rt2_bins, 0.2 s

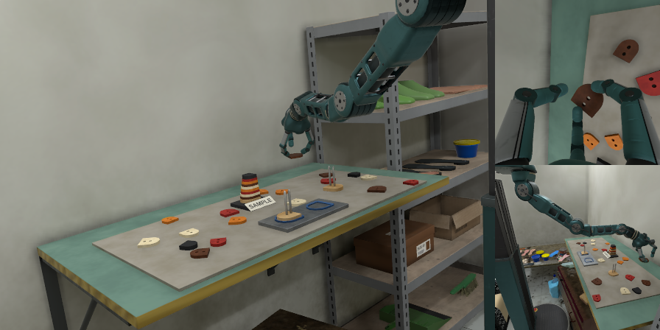R 751 -251 123, 44 -23 -87, -77 40 -50, 46, tips 0 -26 151, 29 17 152, -29 17 153. Base. Camera -428 905 409, 77 -61 -20, -64 -76 -11

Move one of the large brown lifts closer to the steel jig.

0 128 128 144 128 128 128 201 128 128 128 128 128 128 128 128 128 128 128 128
